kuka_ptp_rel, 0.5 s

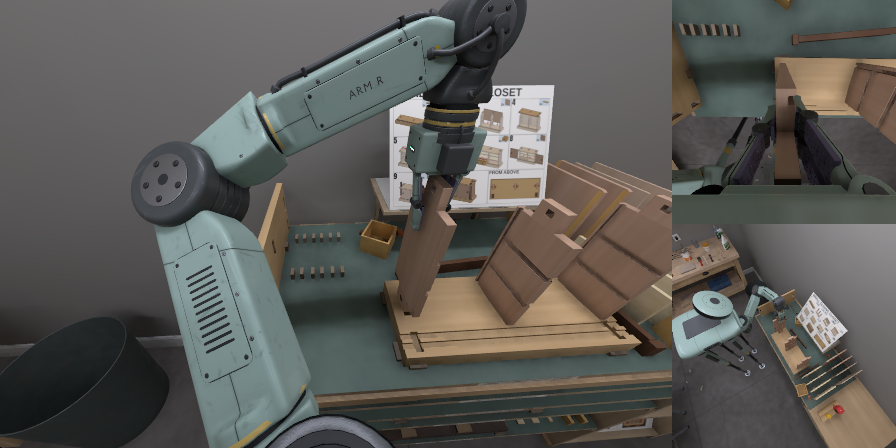R joints -35 119 56 103 -131 -112 94, 543 -172 283, -4 -1 -100, 1 -100 1, 14. Torso joints 615. Base. Camera 243 -5 508, 80 -4 -60, -6 -100 0

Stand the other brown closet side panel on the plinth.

PTP_REL {A1 0.05, A2 0.29, A3 1.03, A4 0.61, A5 -0.23, A6 0.77, A7 0.20}
GRIP(0.0)
SET_torso({t1 0.9})
